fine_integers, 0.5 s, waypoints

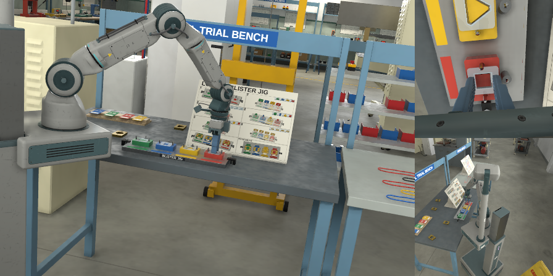R 595 -181 888, 0 0 -100, 82 57 0, 26. Base. Camera -677 -1470 1423, 66 70 -26, 74 -66 11
59488,-18121,88829,14591,27813,54,2603,0,0,0

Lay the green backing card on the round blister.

57705,-11592,92452,15726,27160,67,4986,9,1,-1
